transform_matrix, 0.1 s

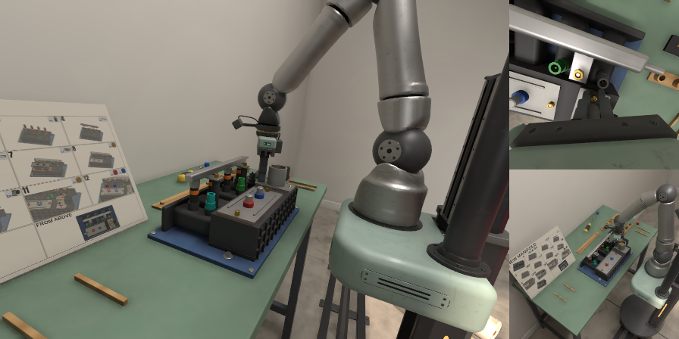R 371 -9 106, 0 0 -100, 40 -92 0, 15. Base. Camera 135 655 311, 35 -90 -26, -91 -39 12
matrix: 0.918 0.396 0.001 0.371 0.396 -0.918 0.002 -0.009 0.001 -0.001 -1.000 0.106; gripper: 0.015
base: 0.000 0.000 0.000

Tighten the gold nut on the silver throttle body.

matrix: 0.840 0.543 0.000 0.370 0.543 -0.840 0.002 -0.009 0.001 -0.002 -1.000 0.106; gripper: 0.002
